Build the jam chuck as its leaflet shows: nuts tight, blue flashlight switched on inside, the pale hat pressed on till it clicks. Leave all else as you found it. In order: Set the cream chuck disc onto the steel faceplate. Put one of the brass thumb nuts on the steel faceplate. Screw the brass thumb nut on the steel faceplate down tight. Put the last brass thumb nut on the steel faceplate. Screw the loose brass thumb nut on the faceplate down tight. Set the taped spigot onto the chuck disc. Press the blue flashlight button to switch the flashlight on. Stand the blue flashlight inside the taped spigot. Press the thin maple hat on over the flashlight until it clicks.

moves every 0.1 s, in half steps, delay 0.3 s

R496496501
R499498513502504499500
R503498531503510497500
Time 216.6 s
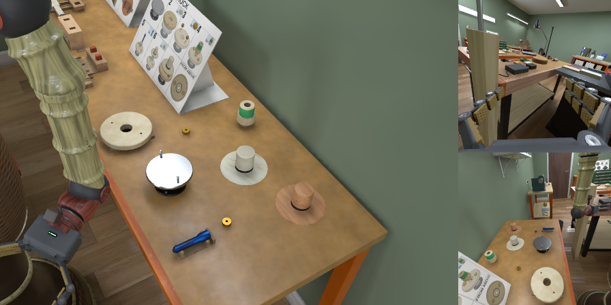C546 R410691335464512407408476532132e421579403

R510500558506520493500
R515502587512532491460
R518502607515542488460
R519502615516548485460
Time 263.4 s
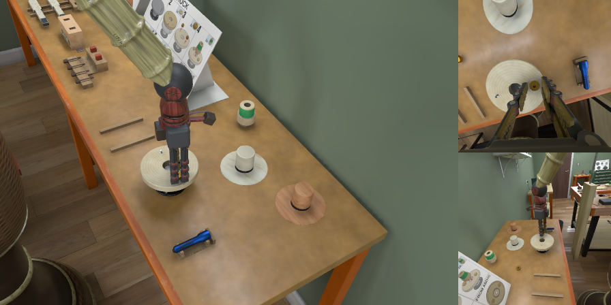C546 R476711440500600500527500404032e408561435

R496496500500456500500
R496496500500414500500
R498496501499392498500
R498496501499390498500
R498496501498390501500
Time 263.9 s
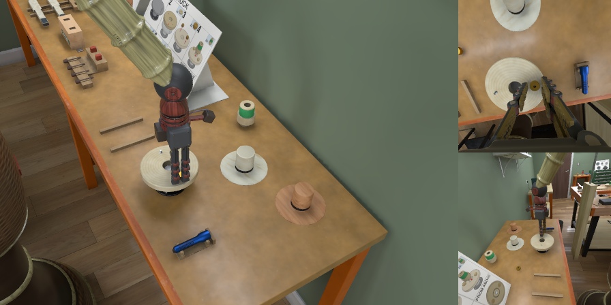C546 R476711439500600500553500415032e408561435

R498496501498390501500
R498496501498390501500
R496496500500390500500
R496496500500390500500
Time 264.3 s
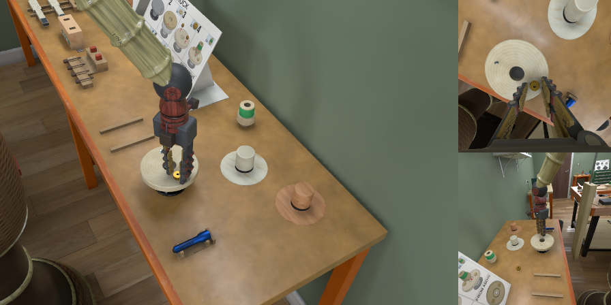C546 R476711440500600499599500486032e408561435

R497496499499390498500
R498496501497390499500
R498496501498392501500
R498496501498392501500
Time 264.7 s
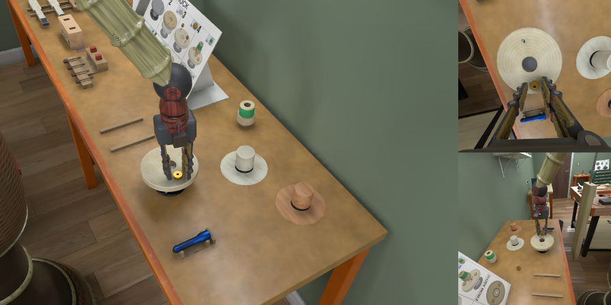C546 R476711439501600500586500552032e408561435

R498498501500390500500
R496498501500390500500
R496496500500390500500
R497496499497390499500
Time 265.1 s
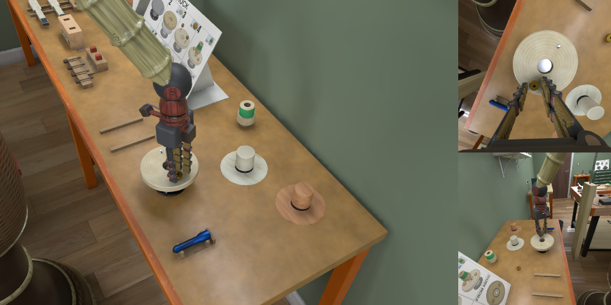C546 R476711440501600500526500597032e408561435

R498496501497396499480
R497496503500424500500
R498496501500456500500
R497496499500482500500
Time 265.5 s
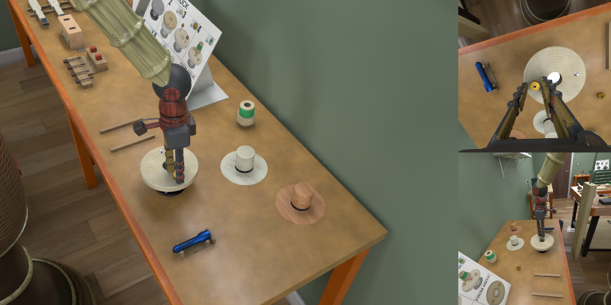C546 R476711439501600500451501587032e408561435

hold
hold
hold
hold
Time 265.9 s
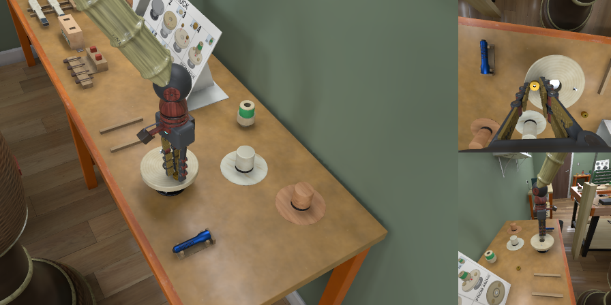C546 R476711440500600500435500576023e408561435

R496496501500542500500
R496496501500586500500
R496496501502608499500
R496496501502610499500
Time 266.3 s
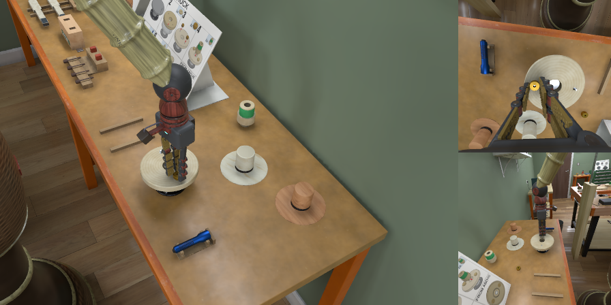C546 R476711440500600500442500582022e408561435

R496496501502610499500
R496496501502610499500
R496496501502610499500
R496496501502610499500
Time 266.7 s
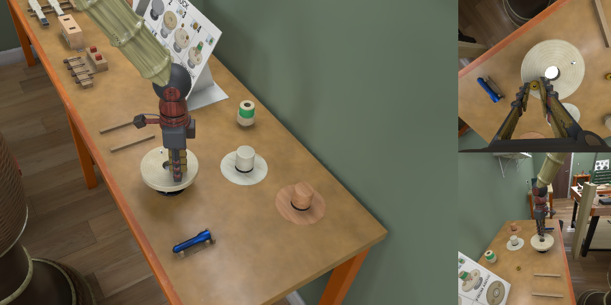C546 R476711439501600499516501599022e408561435

R496496501502610499500
R496496501504610499500
R496496501504610499500
R496496501502610499500
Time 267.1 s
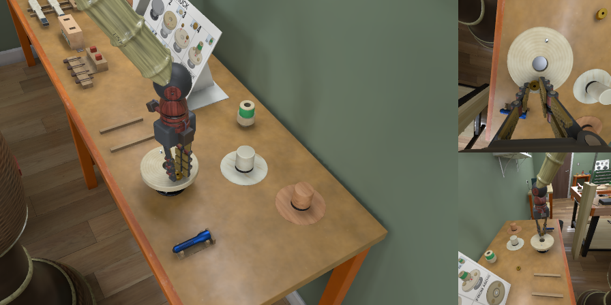C546 R476711439500600498580501560022e408561435

R498496501500496500500
hold
hold
hold
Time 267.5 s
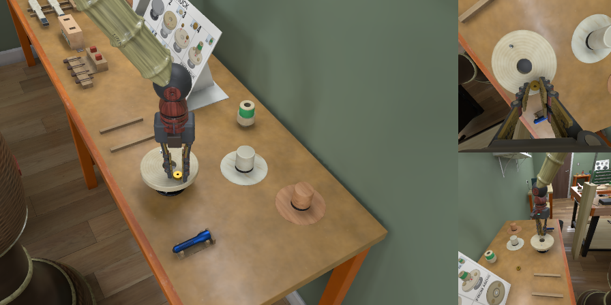C546 R476711439500600499599500511023e408561435

hold
R498496501499530498500
R498496501501564497500
R498496501502582499500
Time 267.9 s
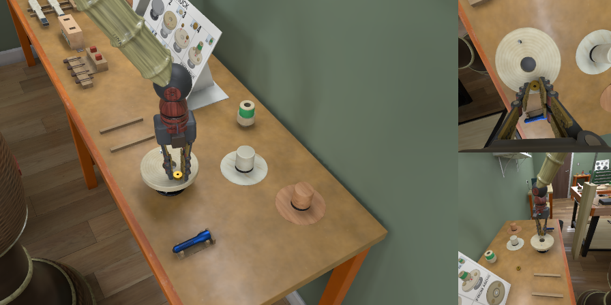C546 R476711439500600499596500527022e408561435

R498496501502584499500
R498496501500582500500
R497496499499580498511
R495496498499560498500
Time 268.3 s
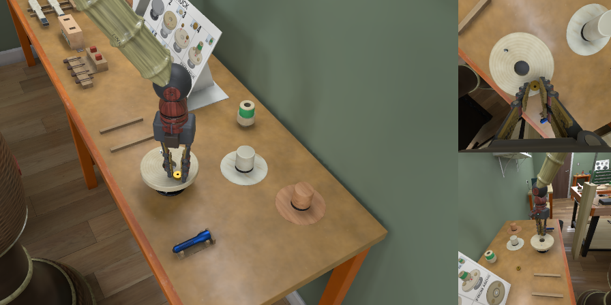C546 R476711440500600500597500478023e408561435

R495496498501538497500
R495496498500520500500
hold
R499498503
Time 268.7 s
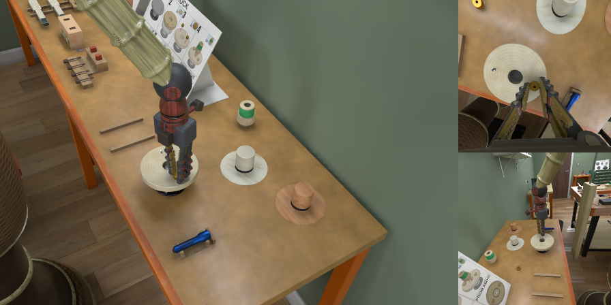C546 R476711439501600500578499438030e408561435

hold
hold
hold
R496478500500496500500
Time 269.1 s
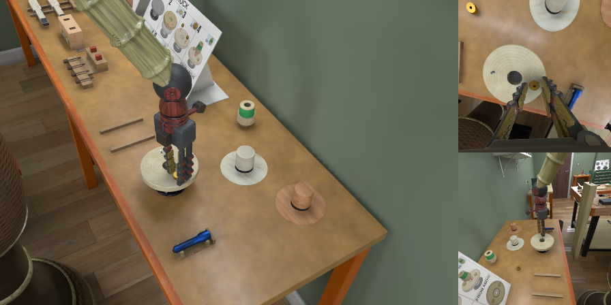C546 R476711439500600499577499437034e408561435

R497460508500488500500
R499448537500460500500
R497454568500428500500
R498466589500406500500
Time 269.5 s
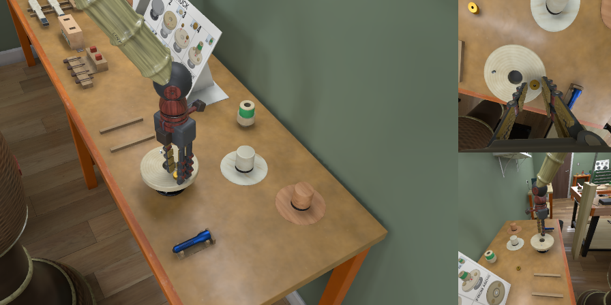C546 R476708440500600499580499439034e406559435

R500482592498396501511
R499494586498392501500
R500498577500390500500
R499500569503392501500
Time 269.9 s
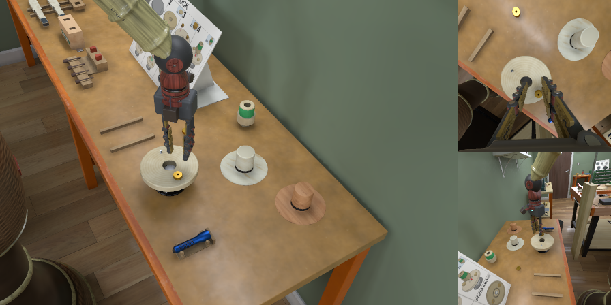C546 R476701456501600499600499495034e403556443

R498504565501392502500
R497512563500390500500
R500516565500390500500
R500520565500390500500
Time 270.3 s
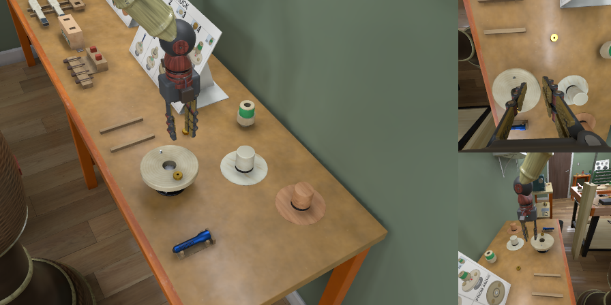C546 R476702470500600499575501566044e404558450

R498526565500392500500
R498536567500392500500
R497546570500392500500
R500556571500400500500
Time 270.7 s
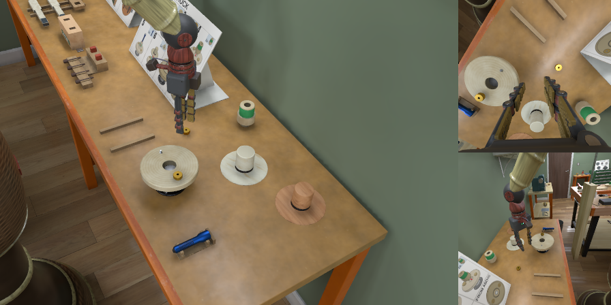C546 R477708486500600499498501600045e406563458

R500560566502412499500
R499550552502434499500
R499532535502458499500
R500510515502480499500
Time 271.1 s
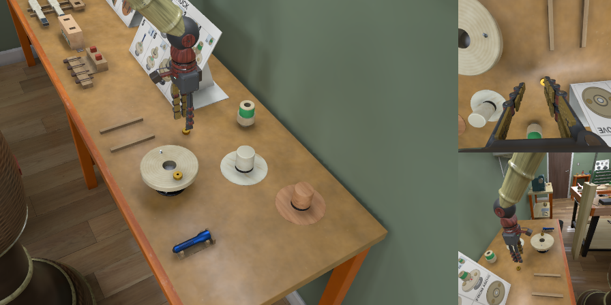C546 R477718498500600499441501581045e410573467

hold
hold
hold
R499498498
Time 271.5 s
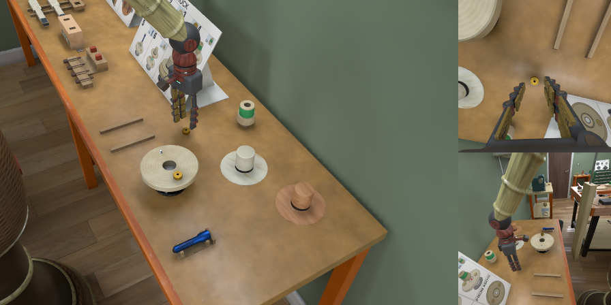C546 R477723503500600499426500567045e411577470

hold
R499498498
R500498496
hold
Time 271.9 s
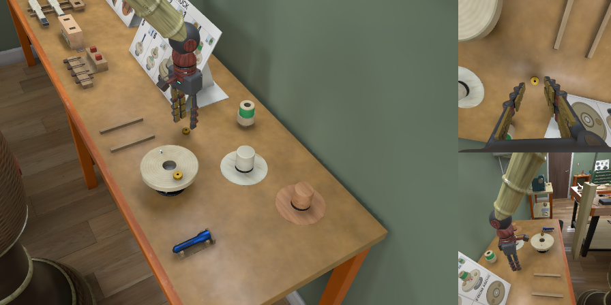C546 R477723503500600500426500567045e412577470

hold
hold
R496514500500502500492
R496532500
R494542500
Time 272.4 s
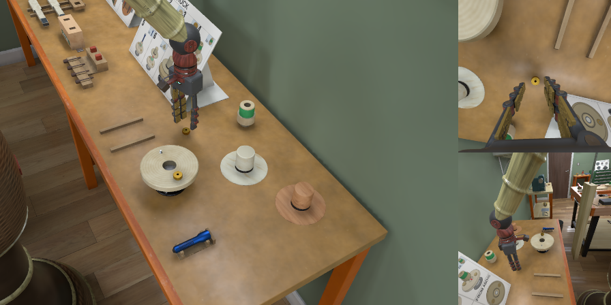C546 R477723503500600500426500567045e412577470

R497536499
R497520499
R497506497500500500474
hold
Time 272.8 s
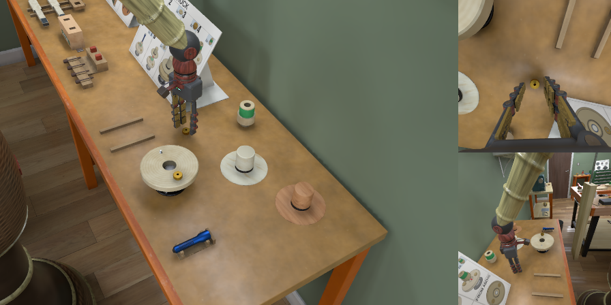C546 R477731503500600500427500568038e414582471

hold
hold
hold
R499478498500494500500
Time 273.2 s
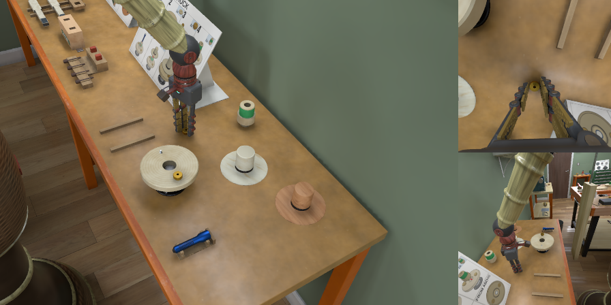C546 R476732503499600499427500568023e414583472

R497458493500484500500
R490432474502456499500
R477422453500428500500
R474422439500406500500
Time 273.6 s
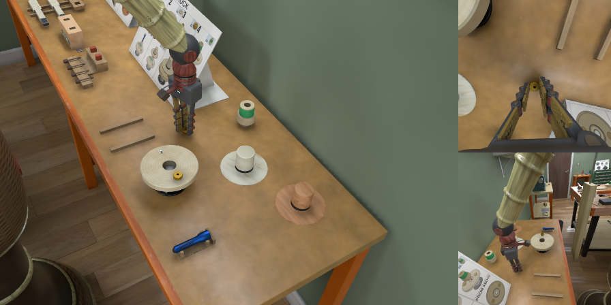C546 R477728503500600499424500564022e413580471

R474436435498394501500
R475452437498388501500
R477458440498388501500
R476462443498388501500
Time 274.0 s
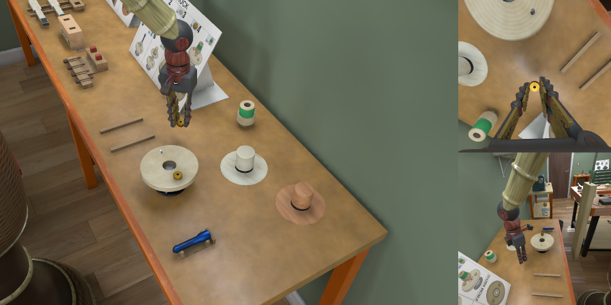C546 R472714492500600500400500509022e406567463

R475462441497388499500
R472462434497388499500
R469464426497390499500
R466480419498400501500
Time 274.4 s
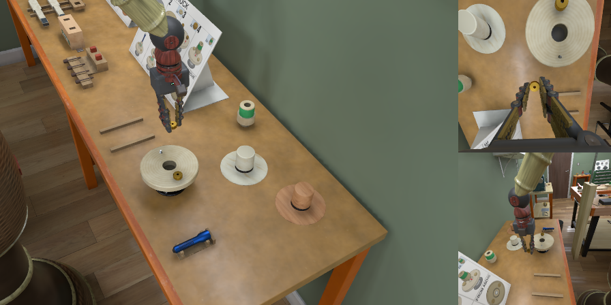C546 R468707480500600500423500436022e401558455

R467500421498414501500
R476520445498442501500
R491528476498468501500
R497522497498486501500
